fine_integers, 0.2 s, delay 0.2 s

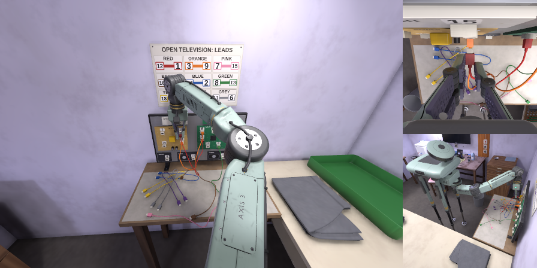R 850 68 261, 18 1 -98, 0 -100 -1, 13. Base. Head -3 27. Camera 247 -5 567, 89 -5 -45, -5 -100 0
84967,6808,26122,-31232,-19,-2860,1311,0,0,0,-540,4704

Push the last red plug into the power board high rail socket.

85979,6834,26097,-31232,-20,-2895,44,-4,1,0,-535,4705
